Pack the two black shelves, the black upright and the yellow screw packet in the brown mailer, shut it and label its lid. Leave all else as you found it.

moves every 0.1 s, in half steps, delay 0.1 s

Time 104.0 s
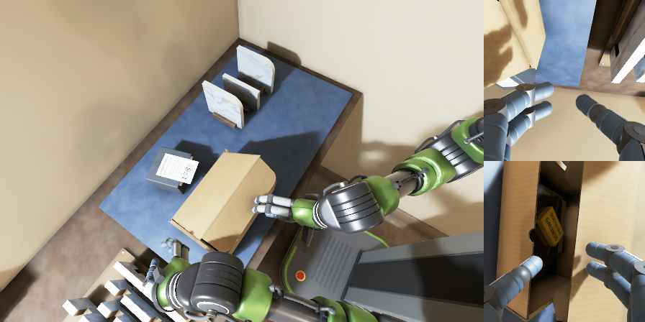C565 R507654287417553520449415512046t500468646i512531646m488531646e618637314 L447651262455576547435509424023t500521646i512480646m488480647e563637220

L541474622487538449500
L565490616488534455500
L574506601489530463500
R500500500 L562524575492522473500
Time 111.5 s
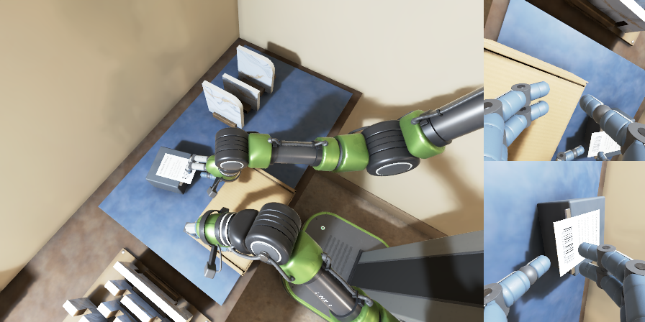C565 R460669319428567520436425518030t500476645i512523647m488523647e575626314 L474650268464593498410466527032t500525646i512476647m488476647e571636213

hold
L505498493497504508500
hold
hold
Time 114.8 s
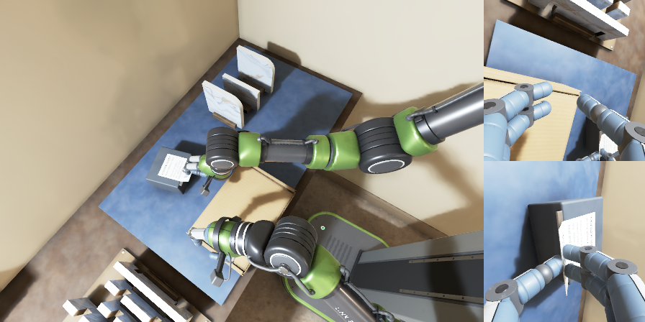C565 R456667320428567520436425518000t500493643i512506646m488506646e571624314 L474649265451587495418456537023t500521646i512480647m488481647e578634206

R532390489500492500500 Lt500497499i500502499m500503499
R537400482500482503500 Lt500486495i500510497m500511497
R541426477498472506500 L502500501t500496499i500503499m500504499
R544456472497462508500 Lt500488495i500510497m500510497
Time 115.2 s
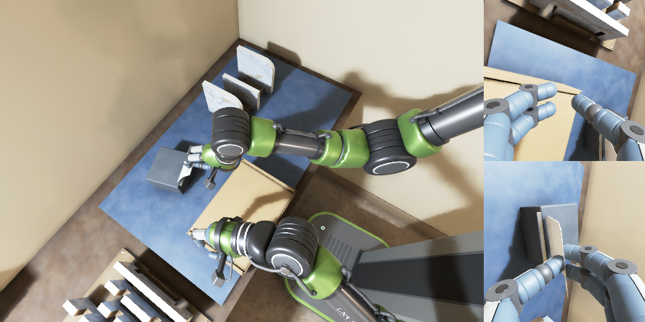C565 R461651318426566515436425514000t500493643i512506646m488505646e573625314 L474649264451587495418456537010t500513643i512486645m488487645e578634206

R547474472496458509500 Lt500502502i500499501m500499501
R547484472498456510500 Lt500505503i500498502m500496502
R547488472498456510500
R545490471498456510500 Lt500505502i500497501
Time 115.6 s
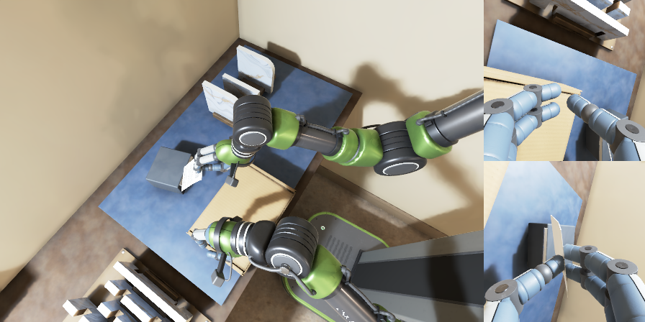C565 R468646313422562495438421499000t500493643i512506646m488505646e581629315 L474649265451587495418456537009t500513645i512487646m488487646e578634206

R543492469497456508500
R545494468497454508500
R546496469497454508500
R548496470497454508500
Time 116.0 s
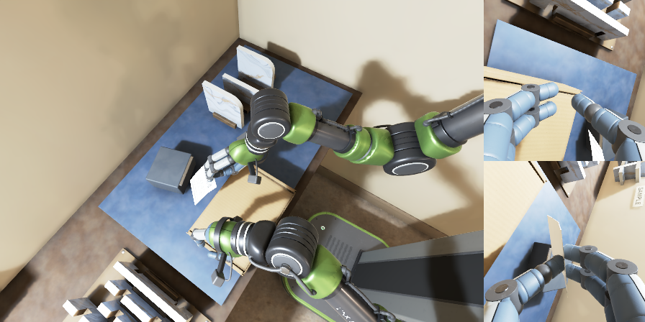C565 R477645306424557470445418483000t500493643i512506646m488505646e589632316 L474649265451587495418456537014t500516646i512485646m488485647e578634206

R548498470497456508500
R546498469497456508500
R546498469497454508500
R545498468500454507500
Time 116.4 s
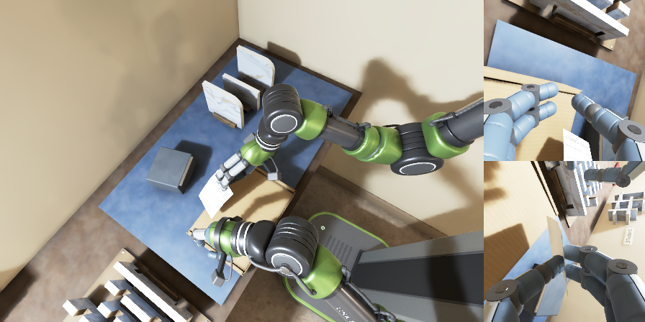C565 R484645301431554452454416472000t500493643i512506646m488505646e594633317 L474649265451587495418456537014t500516646i512485646m488485647e578634206

R546498469498454506500
R545500471498456506500
R542516478495462507500
R537536489495470507500 L505500503
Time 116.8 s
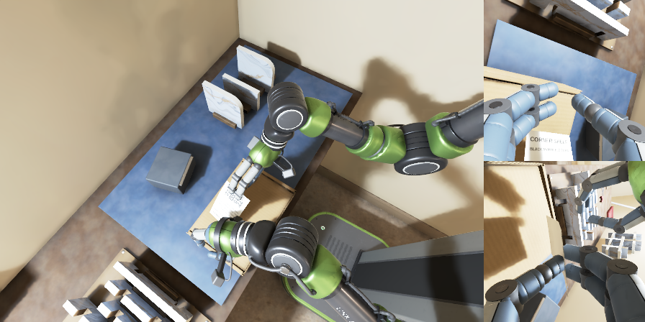C565 R493645295446550432468413461000t500493643i512506646m488505646e597634317 L474649265451587495418456537014t500516646i512485646m488485647e578634206

R532558503499482502500 L517510521
R525568513504492498500 L531524543
R519570521512498494500 L543536564
R517568521518500488500 L550542574
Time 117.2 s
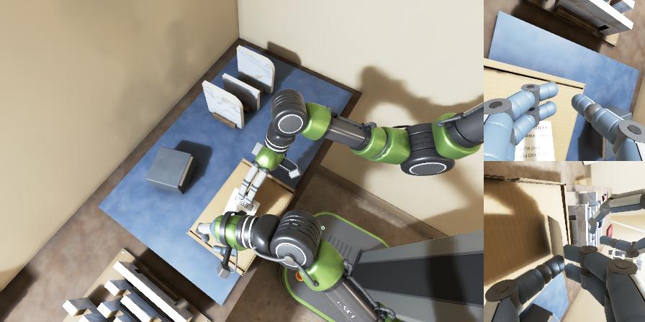C565 R497654295451550428472414459000t500493643i512506646m488505646e601635317 L477652269451587495418456537014t500516646i512485646m488485647e577634206

R515560520521500488500 L548540571
R513550516519500487500 L540532558
R510532510513500492500 L526520536
hold
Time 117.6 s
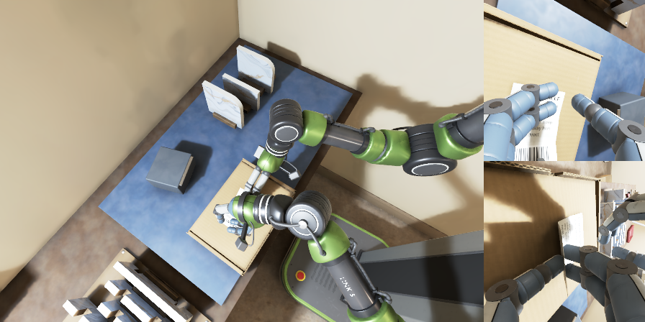C565 R500666299456562435465421449000t500493643i512506646m488505646e602635317 L485659281451587495418456537014t500516646i512485646m488485647e571635206

hold
hold
hold
Rt500505498i500494498m500494497 L513520516
